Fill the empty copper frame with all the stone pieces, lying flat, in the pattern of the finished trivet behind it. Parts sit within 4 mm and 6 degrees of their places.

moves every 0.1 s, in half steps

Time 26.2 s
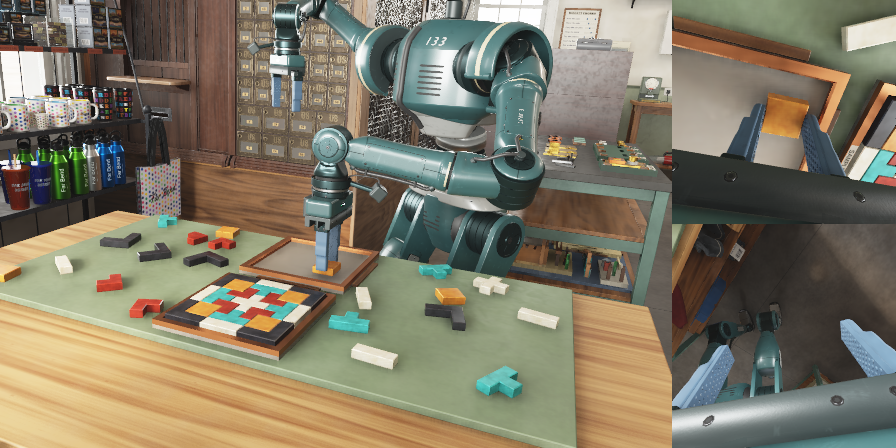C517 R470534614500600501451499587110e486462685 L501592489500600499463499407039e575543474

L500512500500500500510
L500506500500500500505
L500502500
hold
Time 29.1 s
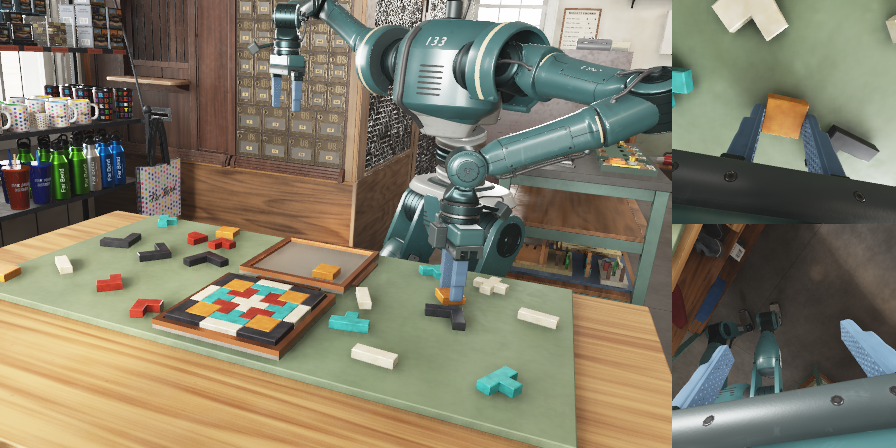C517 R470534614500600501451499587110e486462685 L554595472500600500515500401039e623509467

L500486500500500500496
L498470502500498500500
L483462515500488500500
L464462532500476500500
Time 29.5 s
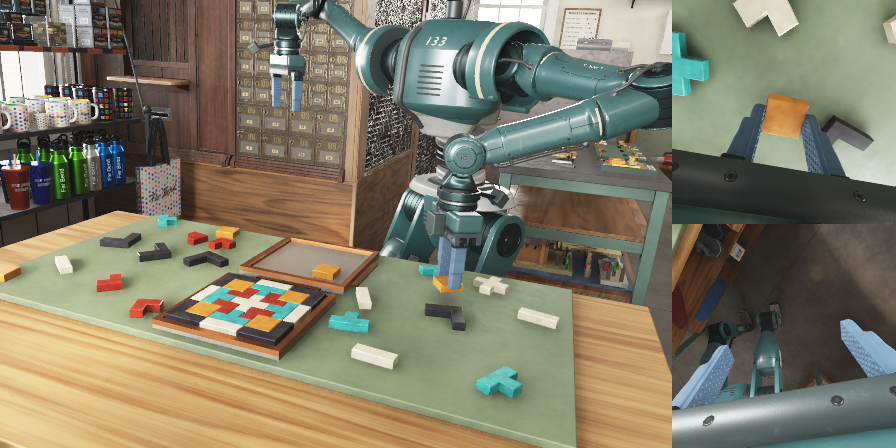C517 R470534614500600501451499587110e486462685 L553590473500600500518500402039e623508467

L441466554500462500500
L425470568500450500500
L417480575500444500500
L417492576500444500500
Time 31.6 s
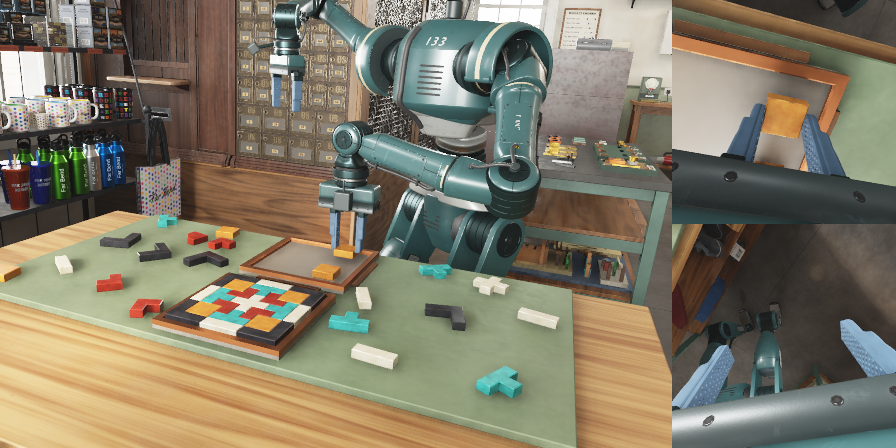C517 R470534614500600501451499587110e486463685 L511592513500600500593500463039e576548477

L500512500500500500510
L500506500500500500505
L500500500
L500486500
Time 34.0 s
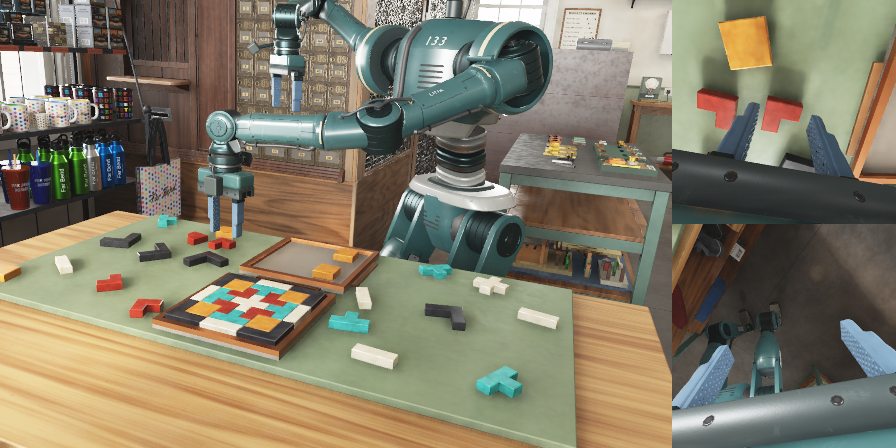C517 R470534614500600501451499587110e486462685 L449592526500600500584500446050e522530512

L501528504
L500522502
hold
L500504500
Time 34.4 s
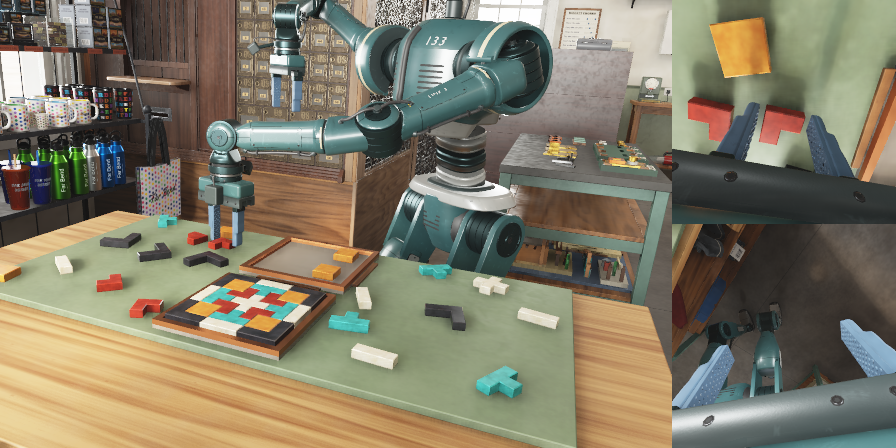C517 R470534614500600501451499587110e486462685 L449596527500600500584500446050e522531514

hold
L500500500500500500486
hold
hold
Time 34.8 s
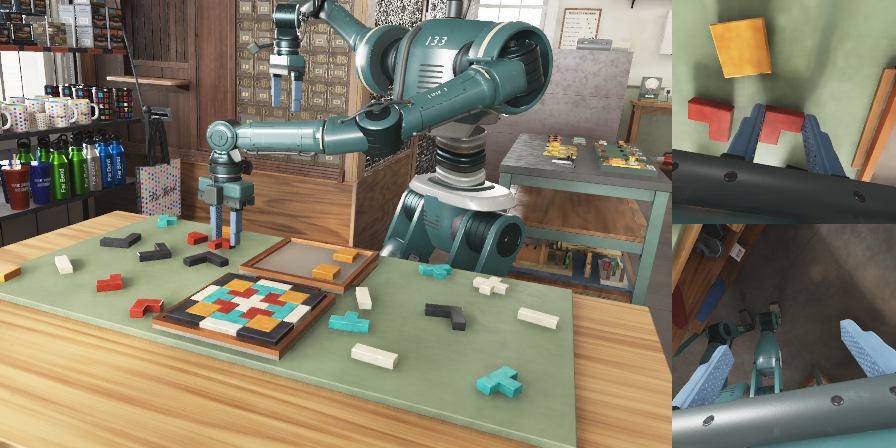C517 R470534614500600501451499587110e486462685 L449596527500600500584500446039e522531514

hold
L500492500
L500478500500500500496
L509466494
L529462485500498500500
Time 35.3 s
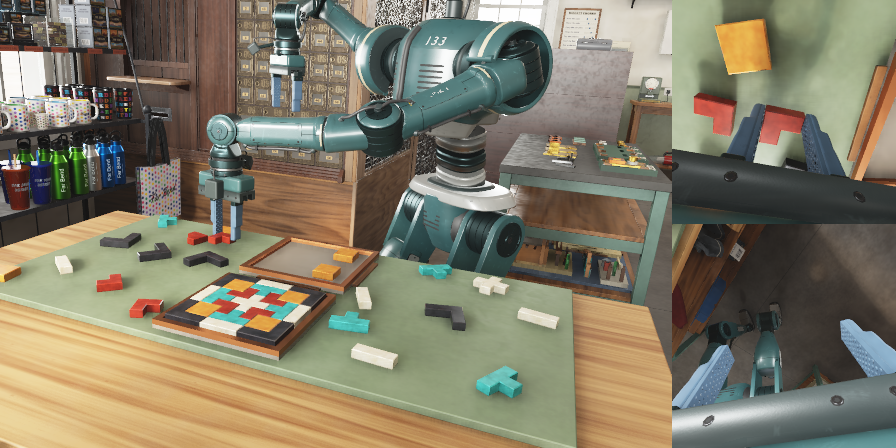C517 R470534614500600501451499587110e486462685 L449593527500600500584500446039e523531511

L556462471500494500500
L579464457500492498500
L594472450502490498500
L599484449502488498500
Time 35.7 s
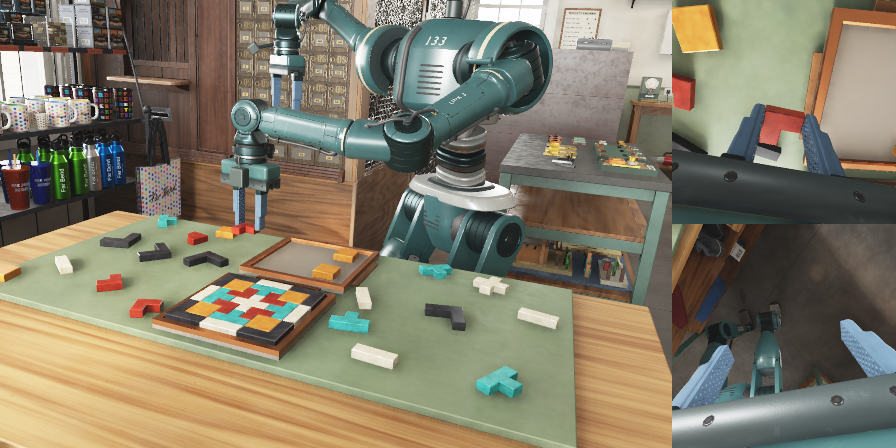C517 R470534614500600501451500587110e486462685 L465584518499600500587501451039e536535493

L599494449500490498500e585528434
L597500448500490498500
L597506448500488498500
L597508448500488498500
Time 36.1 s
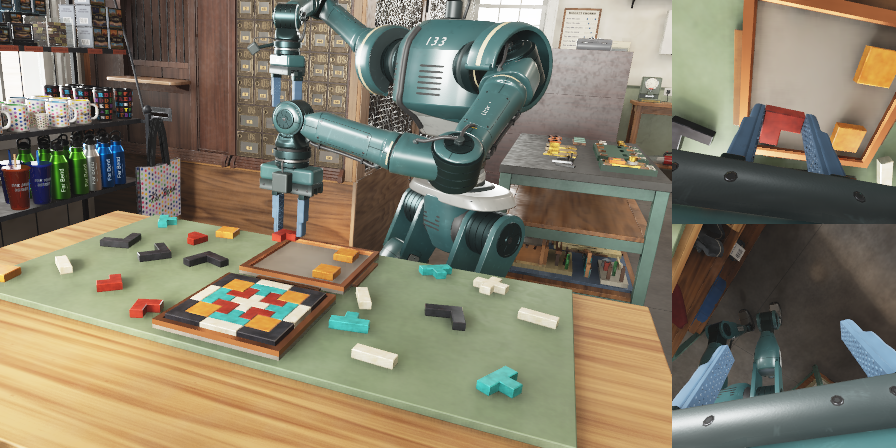C517 R470534614500600501451500587110e486463685 L483583508499600500590501457039e555540480

L586516453500490498500
L568528463
L540528479500496500500
L518514491
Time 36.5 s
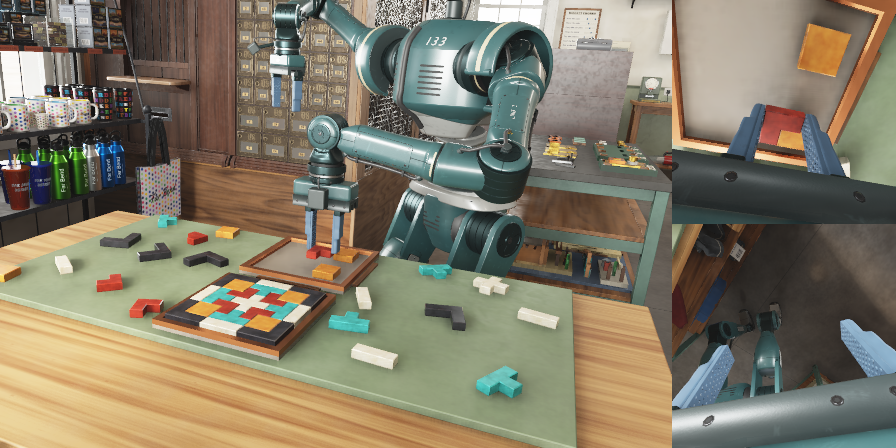C517 R470534614500600501451500587110e486463685 L499588499500600500593500463039e570541473

hold
L498500500
L498500500
L498504502
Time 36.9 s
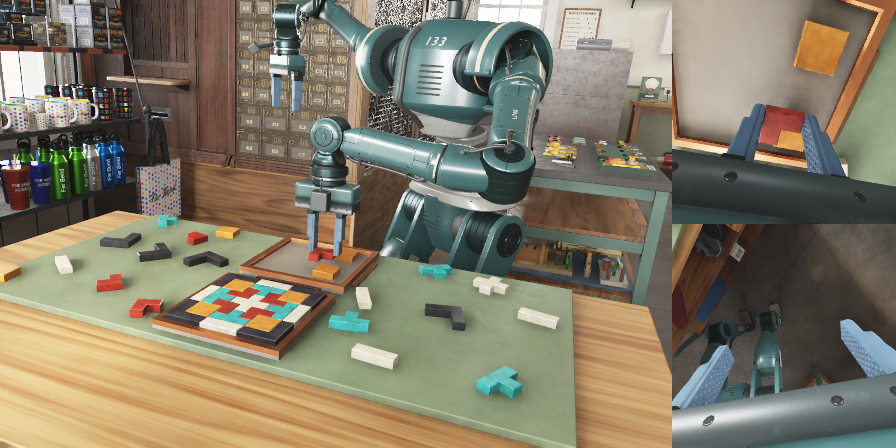C517 R470534614500600501451499587110e486462685 L500589498500600500593500464039e571541473

L497510504500502500500
L498516502
L500522500
L500524498
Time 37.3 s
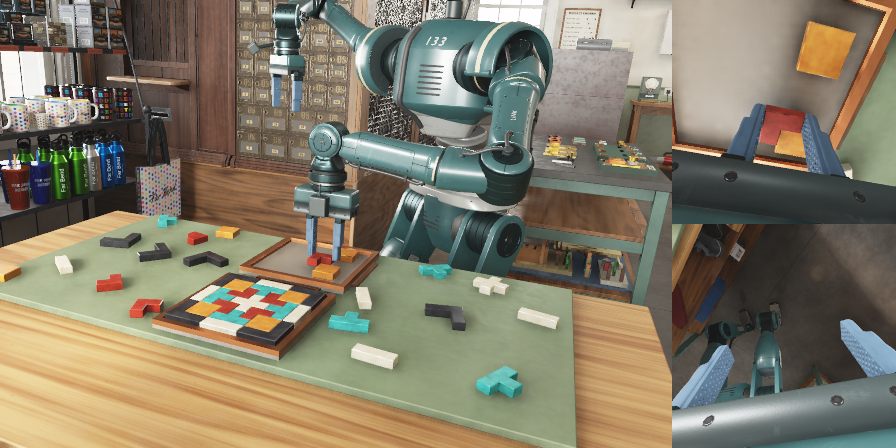C517 R470534614500600501451499587110e486462685 L500592499500600500593500463039e570542474

L500518498
L500508500500500500510
L500502500500498500505
hold
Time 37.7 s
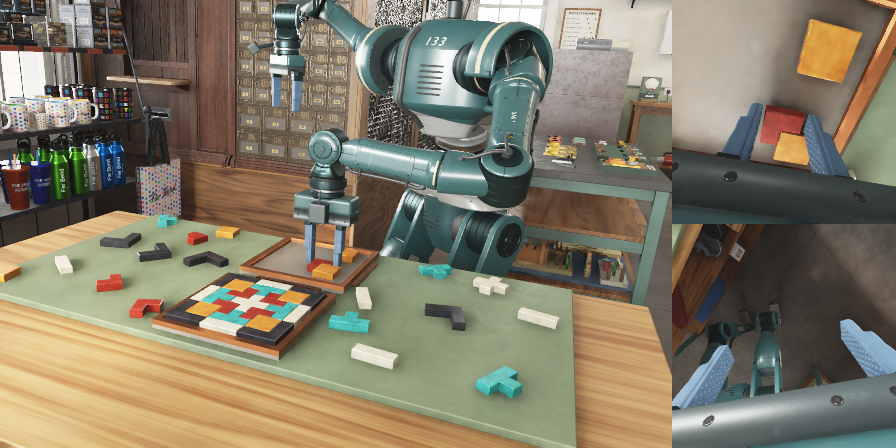C517 R470534614500600501451499587110e486462685 L500594499500600500593500463047e571543474

L500502500500500500500
L502492500
L502478500
L502468488500508500506
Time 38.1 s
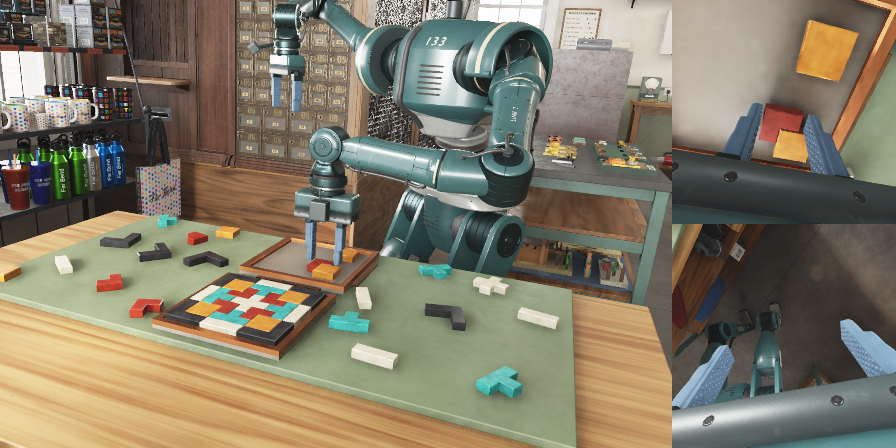C517 R470534614500600501451499587110e486462685 L500592499500600500593500463044e571542474

L508466469500524500500
L513472441500542500500
L519484418500560500500
L524490403500570498500
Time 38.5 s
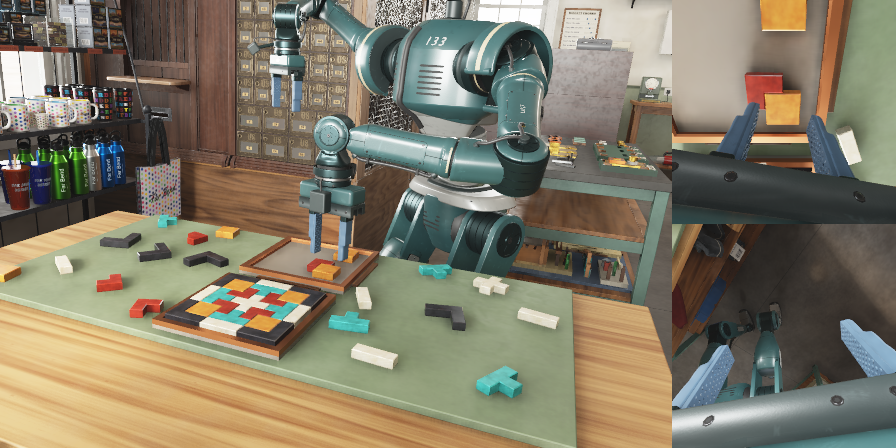C517 R470534614500600501451499587110e486462685 L503587487500600500578500438050e575536469

L524494399500574498500
L522498398502576500500
L524500399500576500500
L524502399500576500500
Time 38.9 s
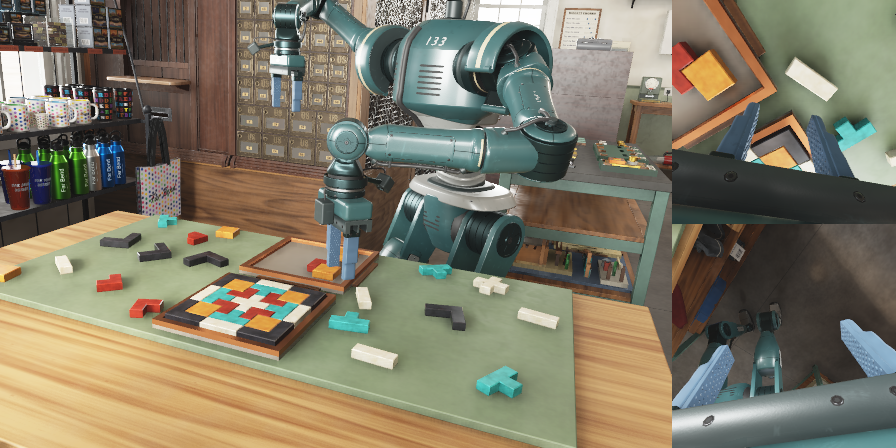C517 R470534614500600501451499587110e486462685 L507586468500600500541500409050e582529465

L522504398500576500500
L520516410500568500500
L515530430500554500500
L510530457498534500500
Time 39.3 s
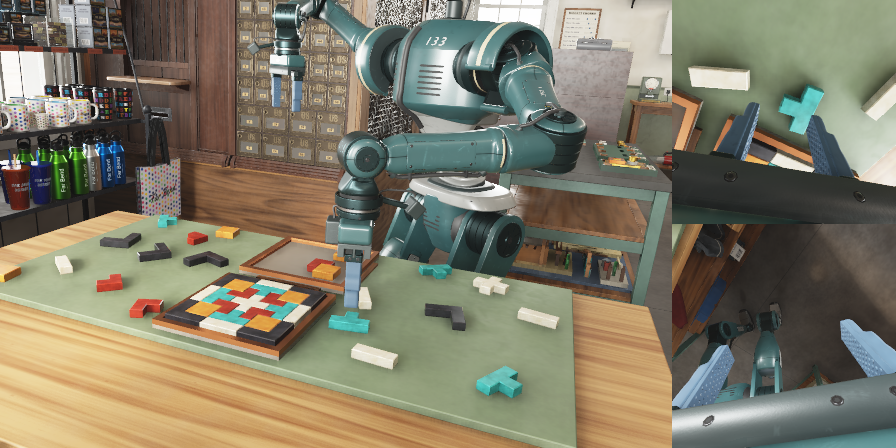C517 R470534614500600501451499587110e486462685 L512590446500600501487501401050e584526464

L505516483
hold
L500500500
hold
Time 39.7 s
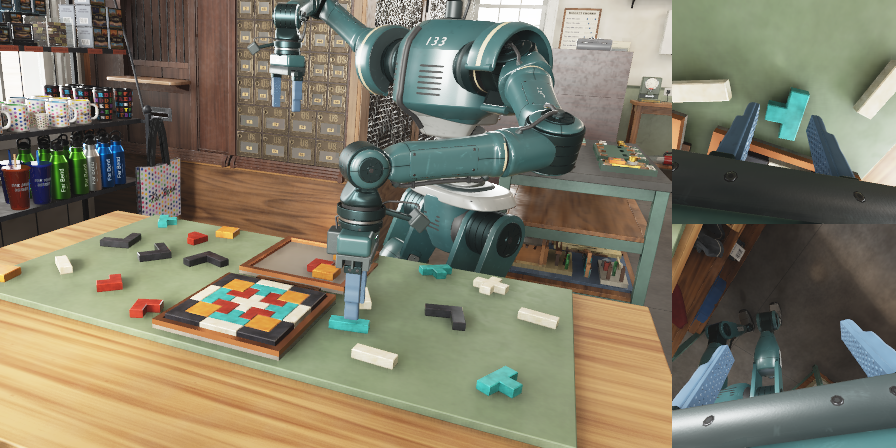C517 R470534614500600501451499587110e486462685 L512592444500600500481500402050e584527464

L498508500500502500500
L498524498
L498528498500502500486
L498516500
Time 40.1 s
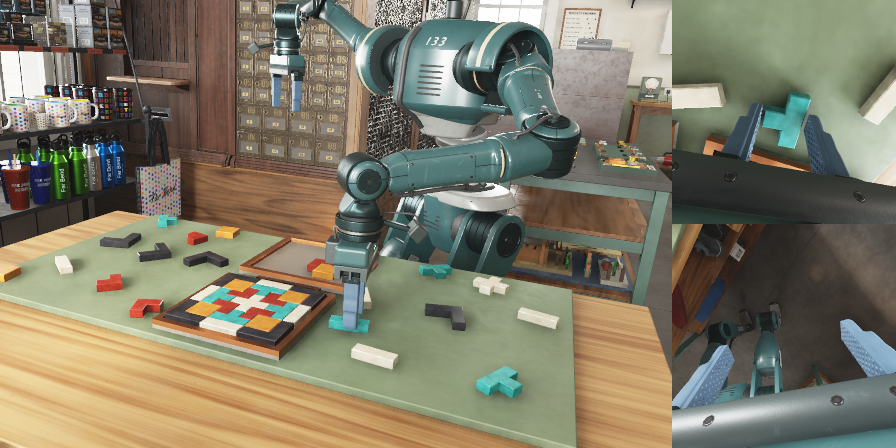C517 R470534614500600501451499587110e486462685 L512596444500600500479500402040e583528465

hold
hold
L500492500
L500476500500500500495
L500464512500492502500
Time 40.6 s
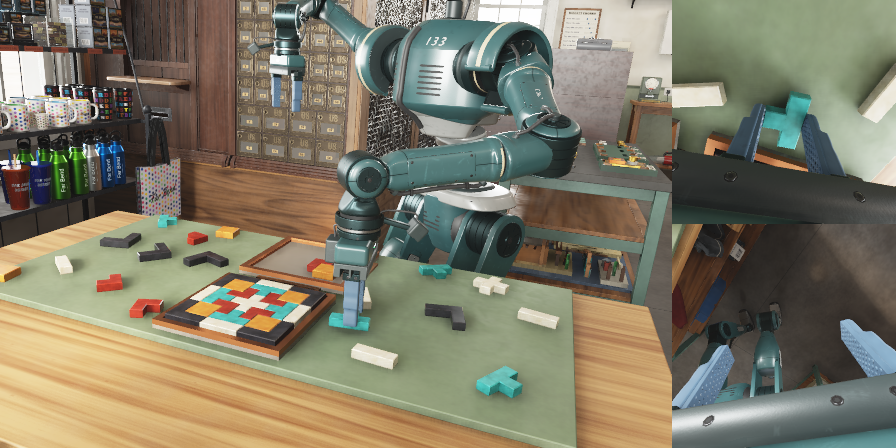C517 R470534614500600501451499587110e486462685 L512594444500600500479500402039e583528464

L496462534500476502500
L493462562500458500500
L490462588500440498500
L491470604502428500500
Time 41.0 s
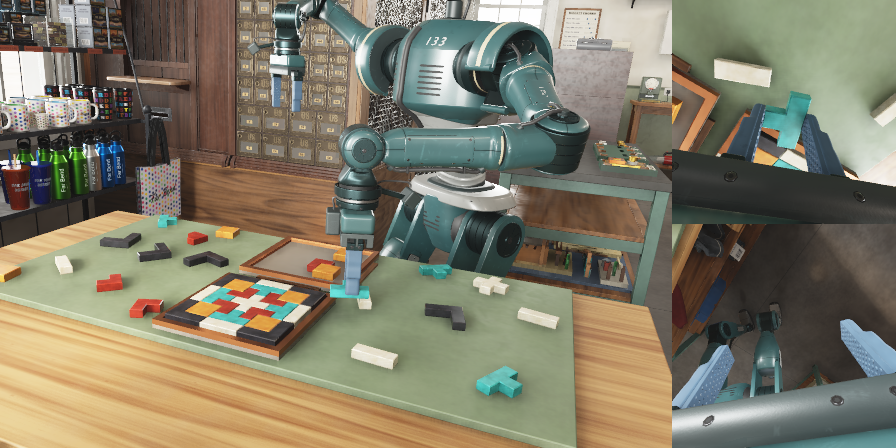C517 R470534614500600501451499587110e486462685 L511587453500600499501499400039e585526464

L489484608502424500500
L489498608500424500500
L489502608500424500500
L489506608502424500500
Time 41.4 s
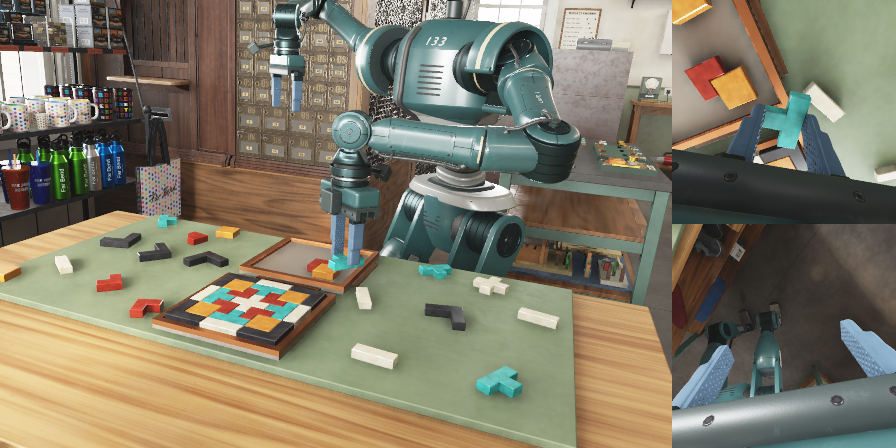C517 R470534614500600501451499587110e486462685 L509584479500600499559500420039e583531466

L489508608502422500500
L491514594500432500500
L492526576500446500500
L496526546500466500500
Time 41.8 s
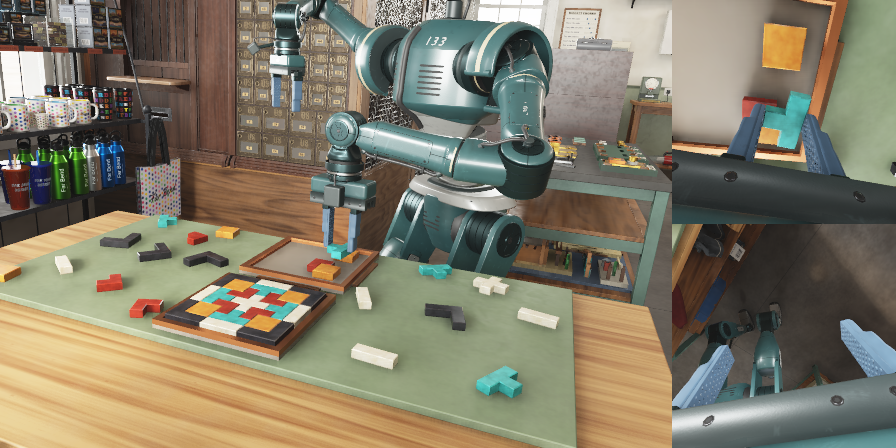C517 R470534614500600501451499587110e486462685 L507587499500600500590500457039e576539471

L496514520
L499504504500496500500
hold
hold
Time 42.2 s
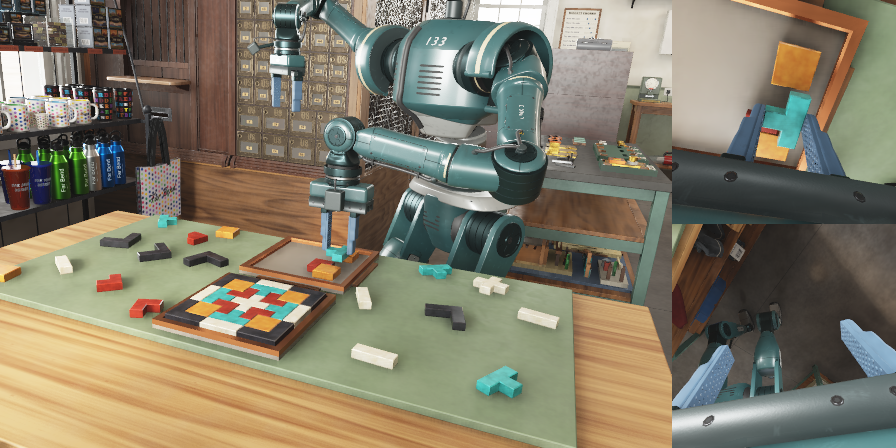C517 R470534614500600501451499587110e486462685 L507589502500600500593500463039e575540472

L500506500
L500512500500502500500
L500520500500500500500
L500524500500498500500
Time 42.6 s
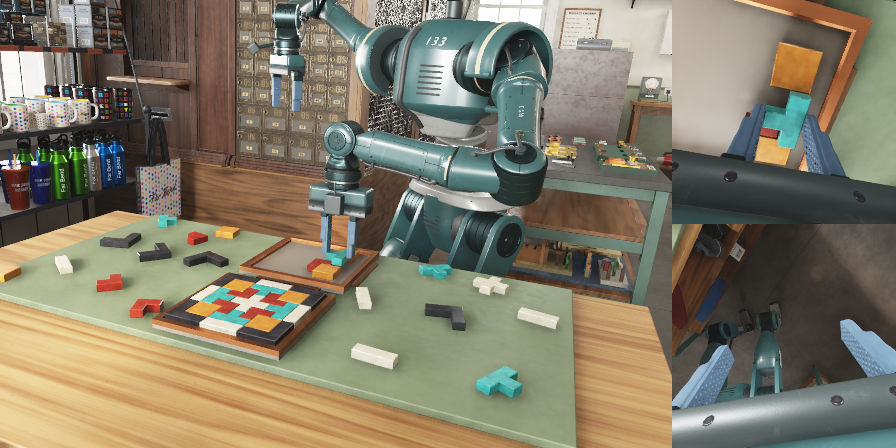C517 R470534614500600501451499587110e486462685 L507591502500600500593500463039e575541472

L500520500
L500512500500500500510
L500506500500500500505
hold
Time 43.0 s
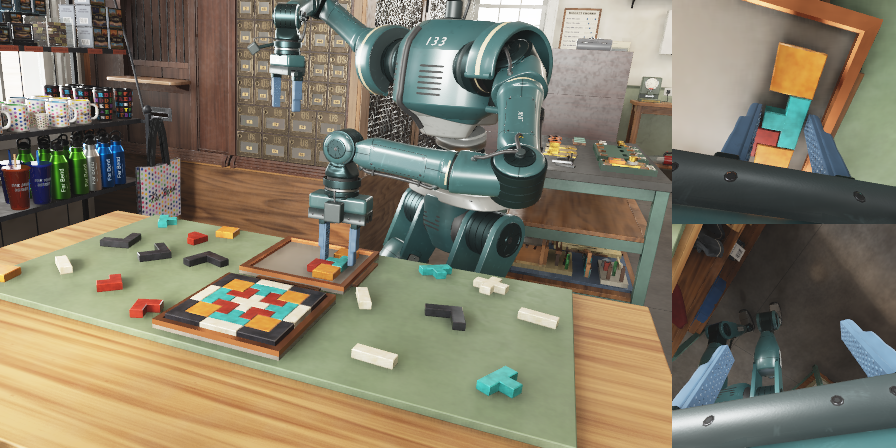C517 R470534614500600501451499587110e486462685 L507594502500600500593500464044e576542473

hold
L500496500
L500484500
L501472496500500500526
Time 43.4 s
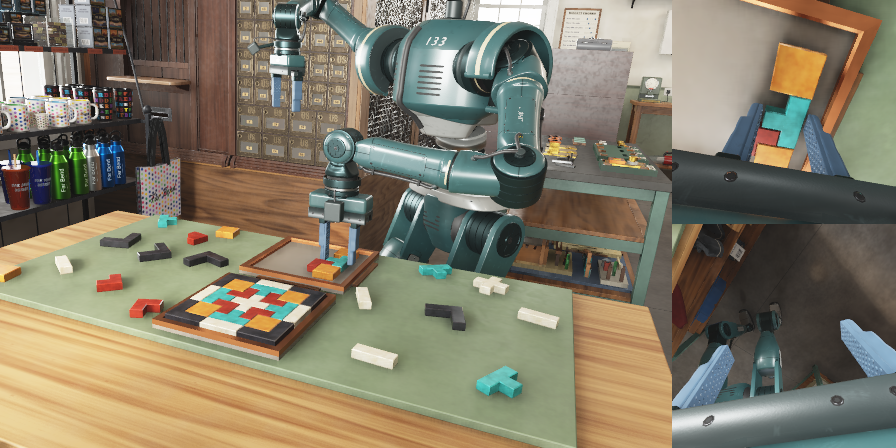C517 R470534614500600501451499587110e486462685 L507593502500600500593500464044e575542472

L505468474
L510468445
L516476411500502500500
L519484385502504500500
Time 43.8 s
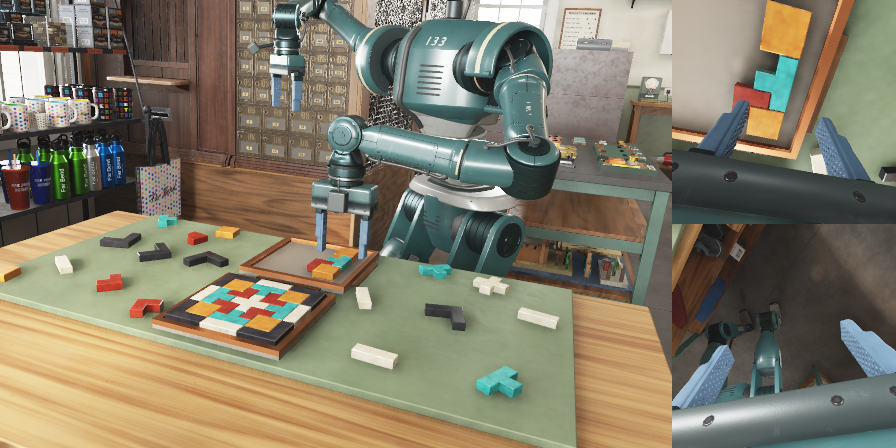C517 R470534614500600501451499587110e486462685 L508587491500600499593500463070e580537469

L520490376502504500500
L521492374
L521496374500502500500
L522498376500504500500
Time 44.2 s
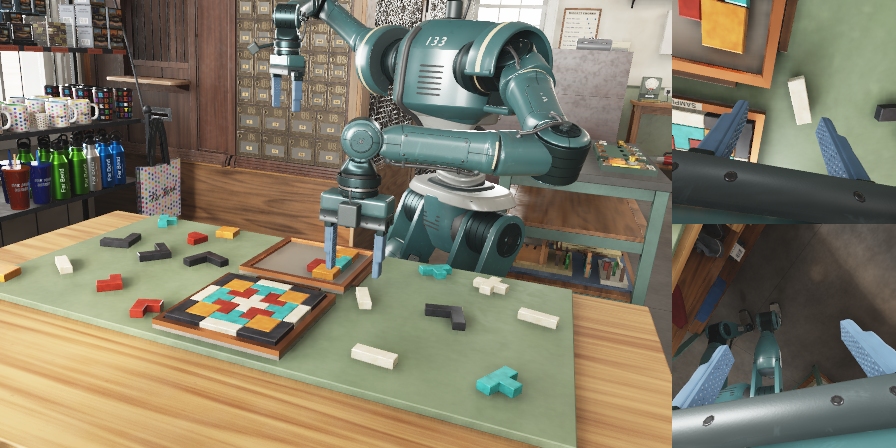C517 R470534614500600501451499587110e486462685 L512585464500600501592500461070e587530465

L523502374
L521504374498504500500
L521506374498504502500
L520512380500504502500
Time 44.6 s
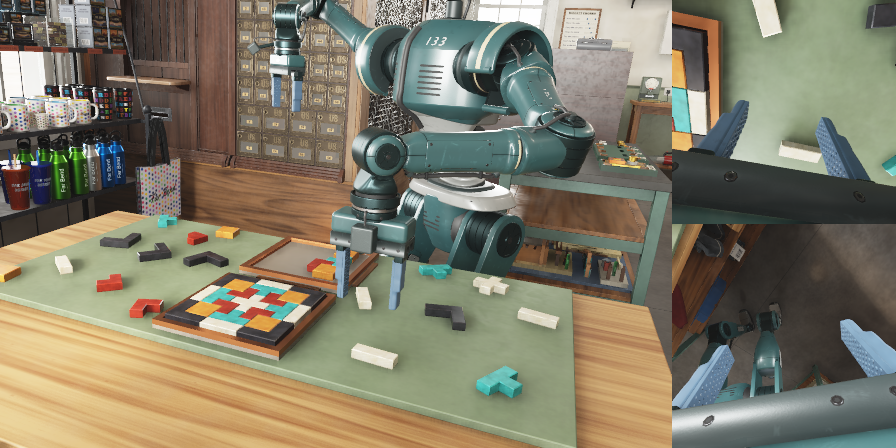C517 R470534614500600501451499587110e486462685 L517586436500600500591500459070e587527464

L516526399
L511536429498502500500
L505528462
hold
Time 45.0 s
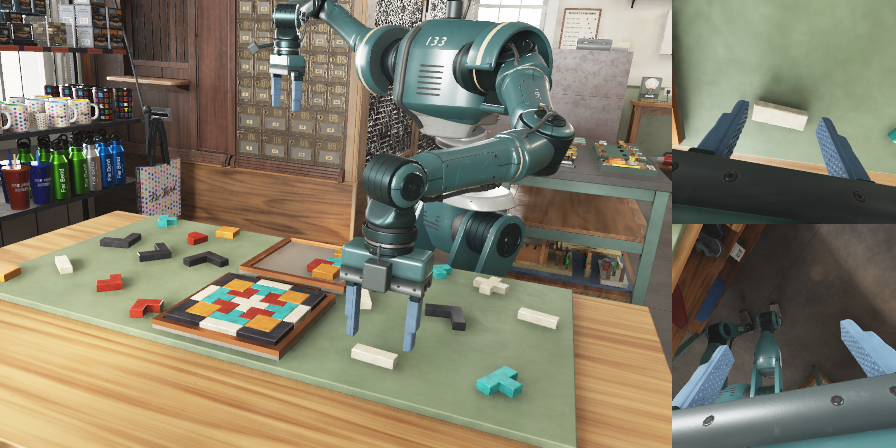C517 R470534614500600501451499587110e486462685 L520592420500600501590500457070e579527465

hold
hold
hold
hold
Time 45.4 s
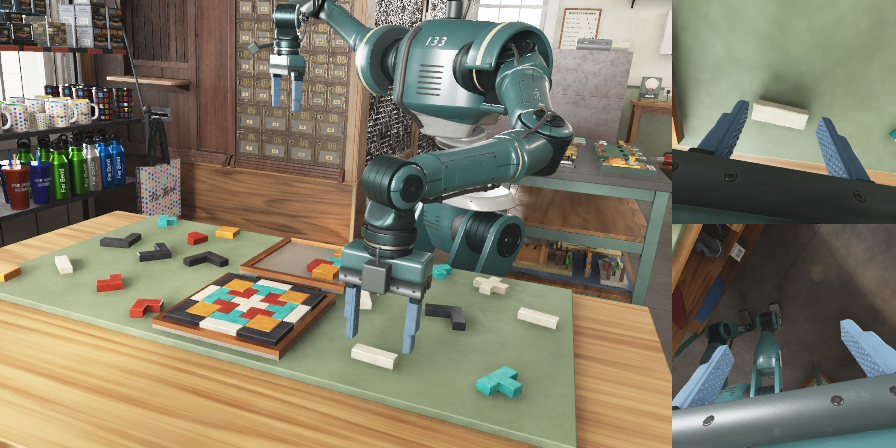C517 R470534614500600501451499587110e486462685 L520592420500600500590500457070e579527465

L496516499
L492528497500502500486
L492522497
hold
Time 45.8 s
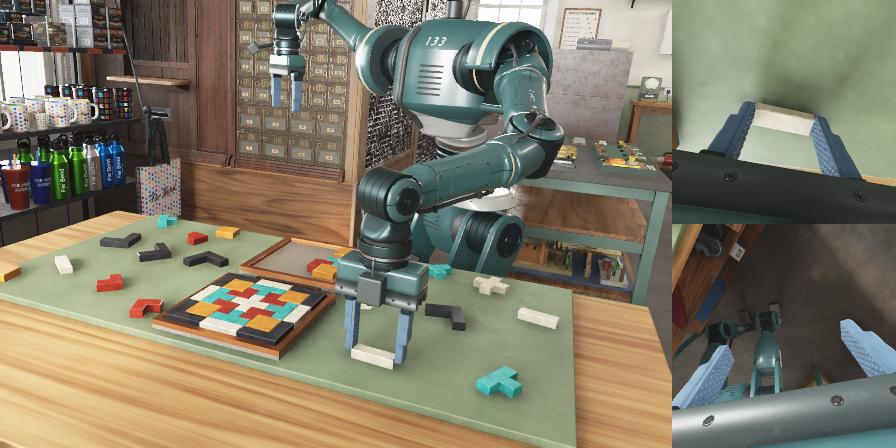C517 R470534614500600501451499587110e486462685 L519596419500600500590500456059e576529466

L500500500
L500498500
L500484500500500500496
L499470504500502500500
L497462526500512500500
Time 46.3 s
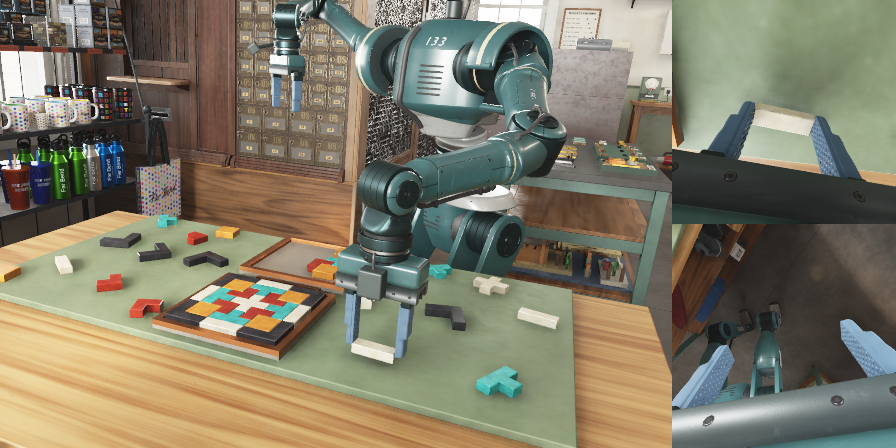C517 R470534614500600501451499587110e486462685 L518593420500600500590500456059e577527465

L497462552500528500500
L495464584500546500500
L494466611500560498500
L492476623500566498500
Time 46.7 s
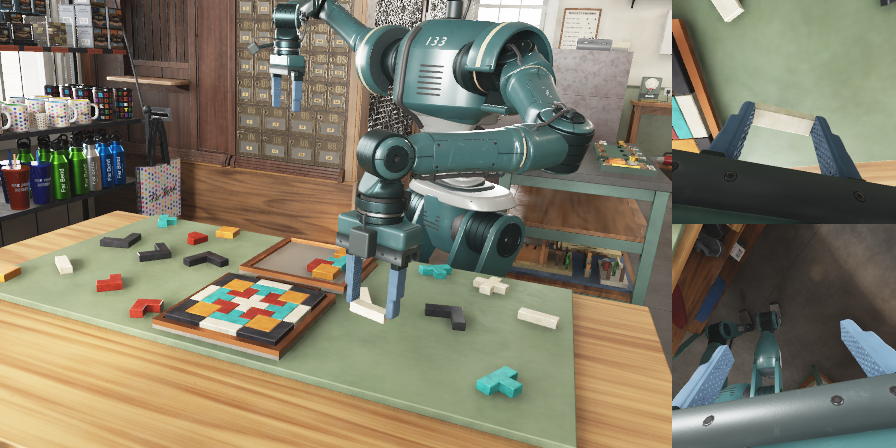C517 R470534614500600501451499587110e486462685 L517585436500600499572499430059e588526463

L492488623502568498500
L492496623502568498500
L492500621502566498500
L490504622500568500500
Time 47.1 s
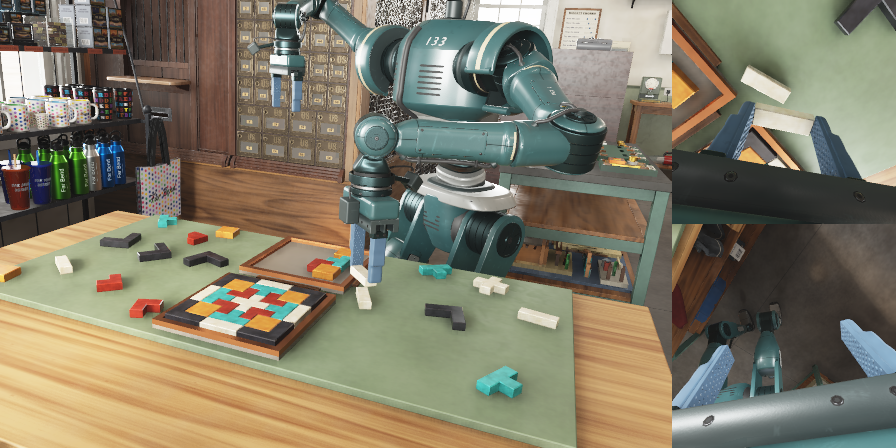C517 R470534614500600501451499587110e486462685 L516583462500600499530499405059e591526464

L490508624500568500500
L490510624500568498500
L491512616502564498500
L493522594502552498500
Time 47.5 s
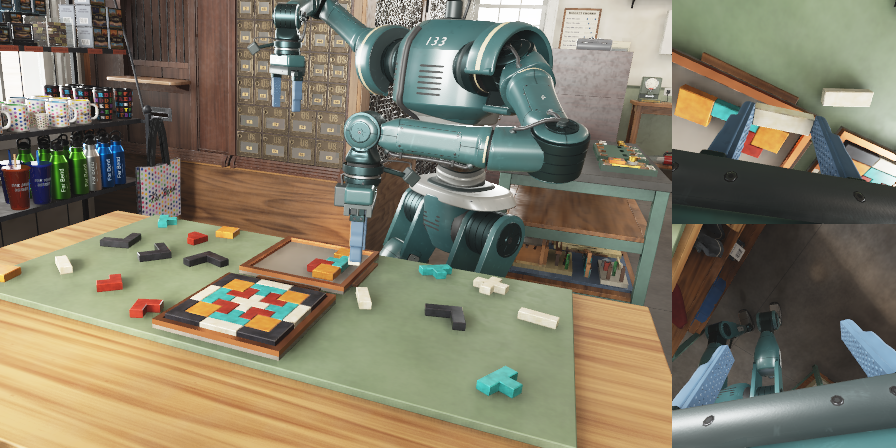C517 R470534614500600501451499587110e486462685 L514585488500600500481499402059e586530465

L496530568500538500500
L498522536500520500500
hold
hold
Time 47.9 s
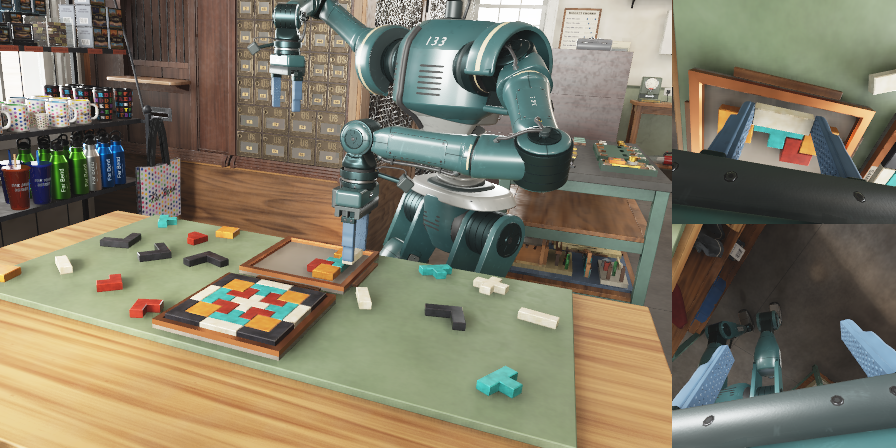C517 R470534614500600501451499587110e486462685 L514589498500600500464500407059e582534467

hold
L500504500500500500500
L500510500
L500520500
